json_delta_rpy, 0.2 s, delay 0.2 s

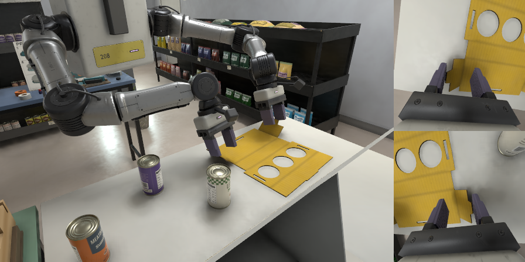R 614 -19 51, 38 2 -93, -8 -100 -6, 50. L 632 221 55, 37 -8 -93, -8 -100 6, 51. Base. Camera 999 -463 411, -66 60 -46, 69 72 -6

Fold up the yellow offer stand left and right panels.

{"right": {"position": {"x": 0.3, "y": 4.5, "z": 4.1}, "grip": 0.50}, "left": {"position": {"x": -0.5, "y": -5.2, "z": 4.7}, "grip": 0.50}}
